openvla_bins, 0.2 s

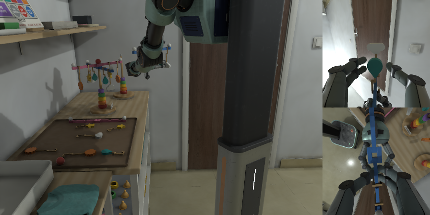R -23 -358 1517, -1 95 31, -78 -20 59, 2, tips 0 -10 145, 12 8 147, -12 9 146. L -11 -280 1561, 63 -28 72, -77 -24 59, 43, tips 0 31 146, 12 -30 147, -12 -30 147. Base. Camera 1390, -2 -94 -33

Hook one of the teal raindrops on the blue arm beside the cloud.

128 128 128 128 128 128 0 128 128 128 128 128 128 128 128 128 126 129 126 128 128 128 93 128 130 128 128 127 128 128 127 128 128 128 128
